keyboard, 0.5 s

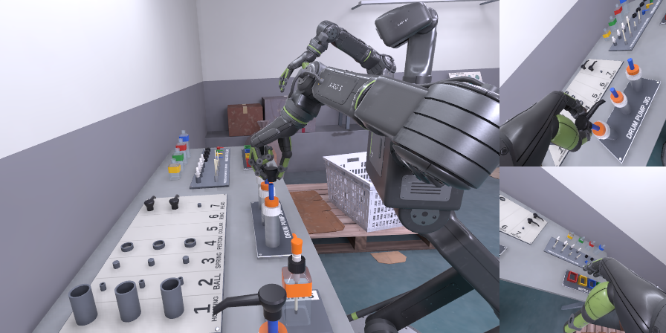R 180 78 1164, 0 100 0, -98 0 19, 96, tips 15 -12 123, 21 106 124, 4 106 125, -13 107 122, -28 104 102. L 40 227 631, 1 100 0, 92 -1 -40, 14, tips 15 -31 123, 23 -60 125, 6 -60 125, -10 -43 56, -22 -42 51. Base. Camera 413, -1 31 95, 100 4 0

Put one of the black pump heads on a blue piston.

L> a1 f1 x14
